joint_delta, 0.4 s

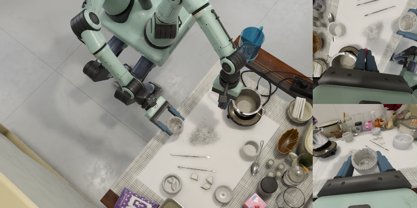R joints -46 63 13 85 123 21 9, 224 454 81, 0 95 -31, 100 0 0, 65. L joints 38 -17 -34 108 13 52 106, 72 562 177, 23 14 -96, 17 -98 -10, 9. Torso joints 19. Camera 608 736 1467, -27 -27 -92, -63 78 -4

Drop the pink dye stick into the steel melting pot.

R500500500500500500500494 L426599187445751549210499
